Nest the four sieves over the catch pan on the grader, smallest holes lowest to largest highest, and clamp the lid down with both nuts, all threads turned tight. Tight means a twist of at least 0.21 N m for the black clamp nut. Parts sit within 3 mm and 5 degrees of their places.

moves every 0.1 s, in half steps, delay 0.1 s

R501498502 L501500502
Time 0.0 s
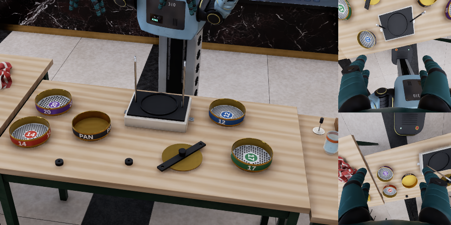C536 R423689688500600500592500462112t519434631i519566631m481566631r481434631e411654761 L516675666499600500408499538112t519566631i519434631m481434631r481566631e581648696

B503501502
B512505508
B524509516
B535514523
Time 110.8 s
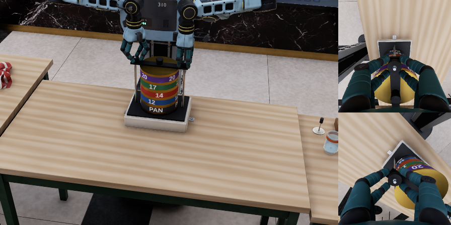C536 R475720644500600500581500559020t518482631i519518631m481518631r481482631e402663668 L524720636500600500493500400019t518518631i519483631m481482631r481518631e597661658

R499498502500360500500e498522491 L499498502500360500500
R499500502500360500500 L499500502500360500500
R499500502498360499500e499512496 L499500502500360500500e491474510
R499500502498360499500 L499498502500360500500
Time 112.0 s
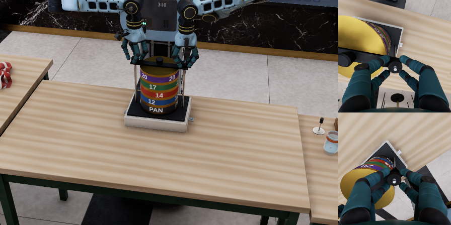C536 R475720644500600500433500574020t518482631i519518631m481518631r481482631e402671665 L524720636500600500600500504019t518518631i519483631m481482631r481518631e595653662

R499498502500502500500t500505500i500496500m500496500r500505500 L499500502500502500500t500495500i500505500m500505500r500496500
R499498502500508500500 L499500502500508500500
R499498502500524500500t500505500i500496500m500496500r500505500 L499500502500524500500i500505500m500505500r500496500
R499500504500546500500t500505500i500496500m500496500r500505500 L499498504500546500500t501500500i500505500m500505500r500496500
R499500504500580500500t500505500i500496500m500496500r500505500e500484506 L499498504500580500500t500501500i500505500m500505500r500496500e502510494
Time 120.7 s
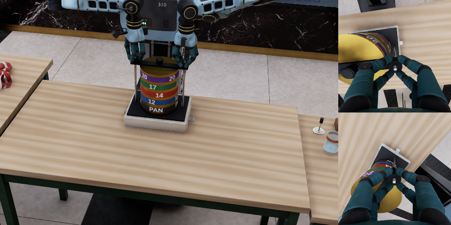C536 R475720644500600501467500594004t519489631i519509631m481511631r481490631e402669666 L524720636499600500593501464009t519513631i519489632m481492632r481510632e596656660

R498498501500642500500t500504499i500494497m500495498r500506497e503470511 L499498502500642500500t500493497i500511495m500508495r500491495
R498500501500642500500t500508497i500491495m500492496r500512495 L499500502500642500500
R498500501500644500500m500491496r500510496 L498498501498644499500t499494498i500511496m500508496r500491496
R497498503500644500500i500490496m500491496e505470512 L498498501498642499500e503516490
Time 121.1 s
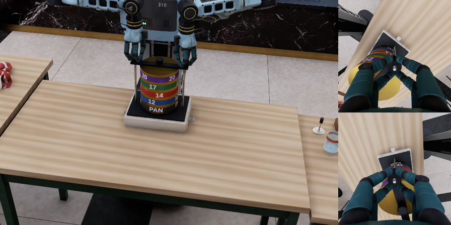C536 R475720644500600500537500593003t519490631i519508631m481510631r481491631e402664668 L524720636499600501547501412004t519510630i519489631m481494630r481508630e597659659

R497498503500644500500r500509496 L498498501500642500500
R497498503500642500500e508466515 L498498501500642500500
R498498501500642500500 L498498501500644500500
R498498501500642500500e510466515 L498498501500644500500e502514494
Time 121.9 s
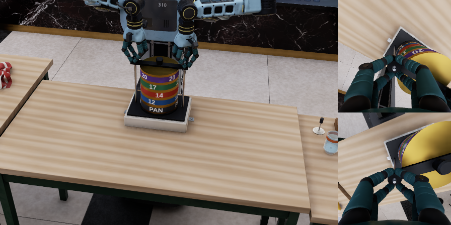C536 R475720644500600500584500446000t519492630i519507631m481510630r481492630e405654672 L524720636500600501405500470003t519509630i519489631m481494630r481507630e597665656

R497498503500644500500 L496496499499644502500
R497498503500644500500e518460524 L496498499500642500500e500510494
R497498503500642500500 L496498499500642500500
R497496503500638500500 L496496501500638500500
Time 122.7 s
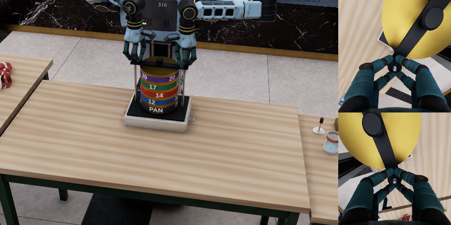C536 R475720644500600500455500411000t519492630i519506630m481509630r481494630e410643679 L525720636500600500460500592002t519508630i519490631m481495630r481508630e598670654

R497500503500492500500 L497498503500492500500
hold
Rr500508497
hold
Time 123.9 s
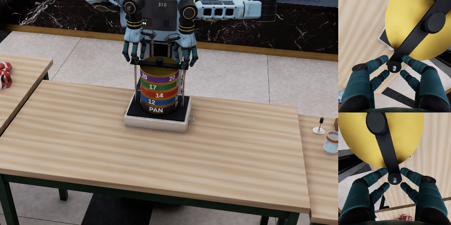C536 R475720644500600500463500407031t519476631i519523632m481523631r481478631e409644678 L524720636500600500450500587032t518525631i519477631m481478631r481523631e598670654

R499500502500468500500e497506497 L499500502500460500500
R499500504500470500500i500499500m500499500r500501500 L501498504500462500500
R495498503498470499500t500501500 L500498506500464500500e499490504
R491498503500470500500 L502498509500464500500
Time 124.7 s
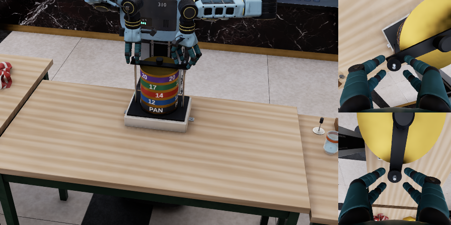C536 R473720644500600500499500400038t519474631i519527631m481527631r481473631e406647677 L525720637500600501417500556038t519527631i519473631m481473631r481527631e599668655

R484498497500472500500 L503498518498466499500
R490498499500480500500 L500498513500476500500
L500498506500486500500
hold
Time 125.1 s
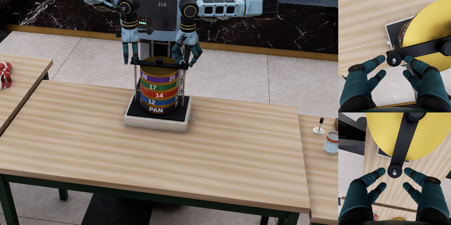C536 R470720643500600500515500401038t519474631i519527631m481527631r481473631e403649677 L526720640500600500408500539038t519527631i519473631m481473631r481527631e600668657

hold
hold
R501500502t500505500i500494500m500495500r500505500 L499500504t500495500i500505500m500504500r500495500
R502500501
Rt500505500i500494500m500495500r500506500 Lt500495500i500505500m500505500r500495500
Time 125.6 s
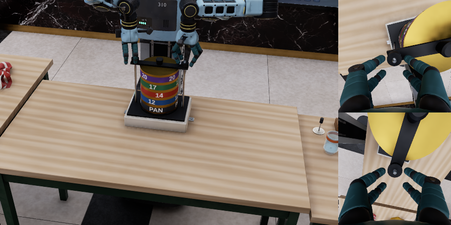C536 R470720643500600500516500401036t519475631i519526631m481526631r481474631e403649677 L526720640500600500407500536036t519526631i519474631m481473631r481526631e600668657

Rt500505500i500494500m500495500r500506500 Lt500495500i500505500m500504500r500495500
Rt499500500i500494500m500495500r500506500 Lt500495500i500502500m500504500r500495500
Ri500499500m500495500r500506500 Lt500498500i500499500m500504500r500495500
Rm500495500r500506500 Lt500501500m500504500r500495500
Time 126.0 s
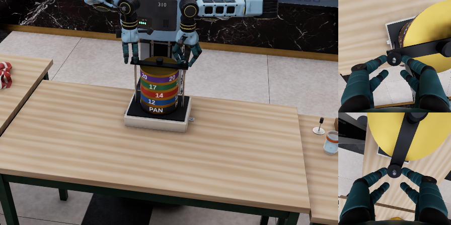C536 R470720643500600500516500401027t519479631i519521632m481519631r481481631e404649677 L526720640500600500407500536026t519520631i519478631m481479631r481520631e600668657

Rm500495500r500506500 Lm500504500r500495500
Ri500499499m500495500r500506500 Lm500504500r500495500
Rm500495500r500506500 Li500501500m500504500r500495500
Rm500495500r500506500 Lm500504500r500495500
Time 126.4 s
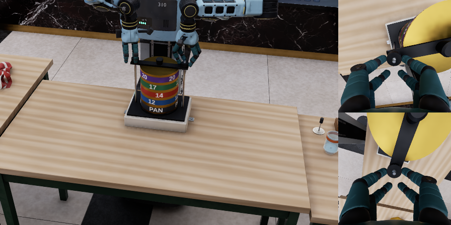C536 R470720643500600500516500401028t518478631i519521632m481514631r481488631e404649677 L526720640500600500407500537028t519521631i519476631m481483631r481514631e600668657

Rm500495500r500506500 Lm500504500r500495500
Rm500495500 Lm500504500r500495500
Rm500495500 Lm500504500r500495500
Rt501506498i500490497m500492496r500509496 Lt500499500i500502500m500501500r500499500
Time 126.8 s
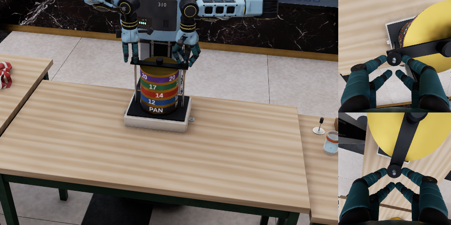C536 R470720643500600500516500401028t518478631i519521631m481509631r481494631e404649677 L526720640500600500407500537028t519521631i519477631m481487631r481510631e600668657

Rt501518493i500473488m500476485r500525484 Lt500487495i500519493m500516492r500484491
Rt500528487i500460476m500464472r500537470 Lt500476489i500535482m500530480r500470478
R501498504500502500500t500530484i500457471m500462467r500539465 L499498502500502500500t500470483i500544471m500537470r500463468
R500498506500514500500t500529485 L502498501500514500500t500471485i500543473m500535472r500465470
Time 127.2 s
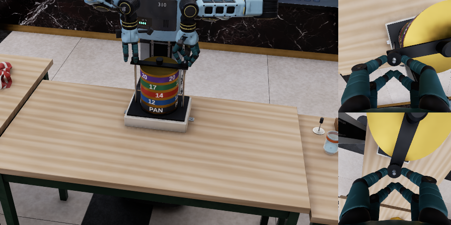C536 R470720643500600500516500401023t519480630i519519631m481506630r481496631e404649677 L526720640500600500407500537023t519519630i519479631m481493629r481503629e600668657

R500498508500528500500m500463468e504488507 L504498501500528500500
R500498508500538500500e505486510 L504496499500538500500i500543472
R499498510500542500500e505486510 L504496499500542500500
R499498510500544500500e505488510 L505498497500542500500
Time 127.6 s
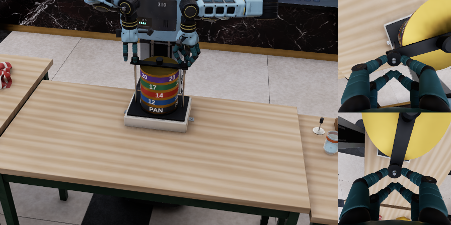C536 R470720644500600500504500400022t518481630i519519631m481505630r481496630e404648678 L526720640500600501412500548022t519518630i519480631m481493629r481503629e600669657

R501498511500544500500e506488508 L505498497500544500500
R502498509500544500500e506488508 L505498497499544502500
R502498509501542498500e506488508 L503498497499542502500
R500498506501530498500 L502498499499530502500
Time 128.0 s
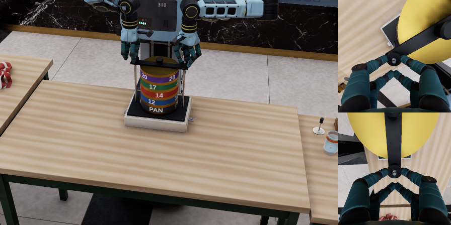C536 R470720645500600500482500402023t518481630i519519631m481505630r481496630e405646679 L527720640501600501424500565022t519518630i519480630m481493629r481503629e601670657

hold
R499498504500506500500 L500496500500506500500
hold
hold
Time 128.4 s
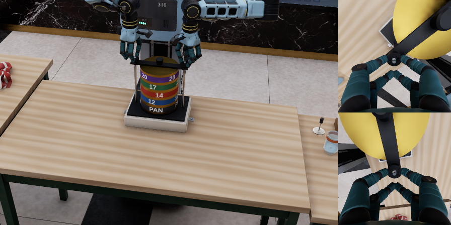C536 R471720645500600500467500405023t518481630i519519631m481505630r481496630e406644680 L528720639500600500435500576022t519518630i519480630m481493629r481503629e601671657

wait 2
Rt500515494i500475489m500479487r500523486 Lt500485494i500524489m500520488r500480487
Rt500499500i500499500m500499500r500499500 Lt500499500i500499500m500501500r500501500
Rt500498500i500502500m500502500r500498500 Lt500502500i500498500m500498500r500502500
Rt500496500i500504500m500504500r500496500 Lt500504500i500496500m500496500r500504500
Rt501490500i500510499m500516500r500485499 Lt499510500i500490500m500484501r500516501
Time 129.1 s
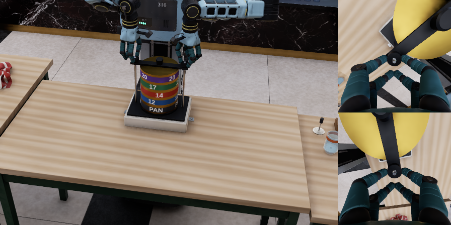C536 R471720645500600500467500406027t517479630i519521631m481507631r481494631e406644680 L528720639500600501436500577026t520520630i519478631m481492629r481505629e601671657

Rt501485501i500515500m500522501r500476500 Lt499515500i500486500m500480501r500523501
Rt501491501i500509500 Lt499509500i500492500m500482501r500521501
Rt500499501i500502500m500512500 Lt500502501i500498501m500489501r500514501
Rt500503500 Li500502501
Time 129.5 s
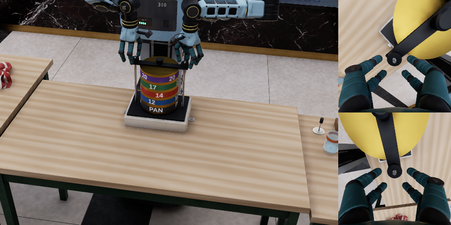C536 R470720645500600500467500406051t518466631i519533631m481525631r481475631e406644681 L528720639500600501436500577050t519533630i519467631m481474630r481524631e601671657

Li500502500
hold
Lm500499500
R499488502 L499490502
R499470502 L499472504
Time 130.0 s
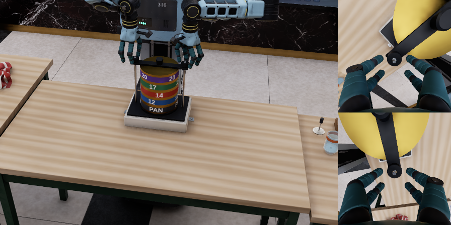C536 R470720645500600500467500406047t518469631i519532631m481531631r481469631e406644681 L528720639500600501436500577046t519531631i519469631m481469631r481531631e601671657

R493452502 L504452501
R484440506 L515440500
R459440511 L538440497e519492527
R427450514 L569448491e539508545
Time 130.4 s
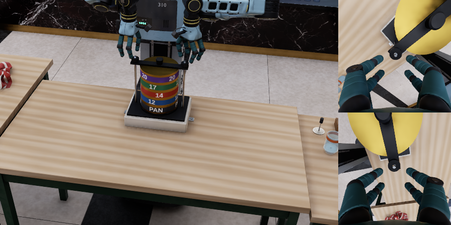C536 R469712646500600500467500406047t518469631i519532631m481531631r481469631e404643683 L529712639500600501436500577046t519531631i519469631m481469631r481531631e601669658

R401464519 L598464487
R383480522e415530569 L615478484
R379490523e416540571 L620488483
R379496523e423546571 L620496483
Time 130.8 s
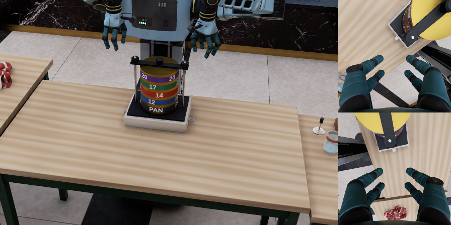C536 R456706648501600500467500406047t518469631i519532631m481531631r481469631e393646692 L543706636499600500436499577046t519531631i519469631m481469631r481531631e609673667

R394500521 L606498486
R414500516 L584500489
R442502512 L556500494
L530502496
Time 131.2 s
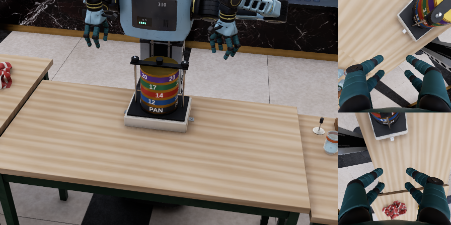C536 R436706651501600500467500406047t518469631i519532631m481531631r481469631e381654703 L562706634499600500436499577046t519531631i519469631m481469631r481531631e616681677

hold
hold
hold
hold
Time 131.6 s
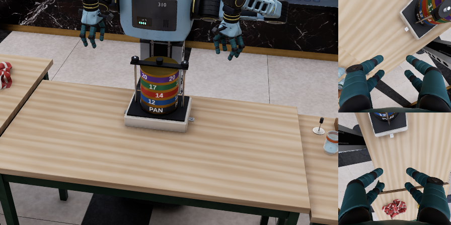C536 R434706652500600500467500406047t518469631i519532631m481531631r481469631e379656705 L565706633500600501436499577046t519531631i519469631m481469631r481531631e617682679

hold
hold
L499498502
hold
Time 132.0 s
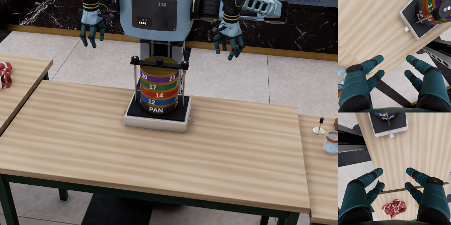C536 R434706652500600500467500406047t518469631i519532631m481531631r481469631e379656705 L565706633500600500436500577046t519531631i519469631m481469631r481531631e617682679

hold
hold
hold
hold
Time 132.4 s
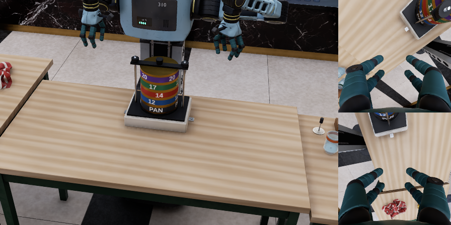C536 R434706652500600500467500406047t518469631i519532631m481531631r481469631e379656705 L565706633500600500436500577046t519531631i519469631m481469631r481531631e617682679

done
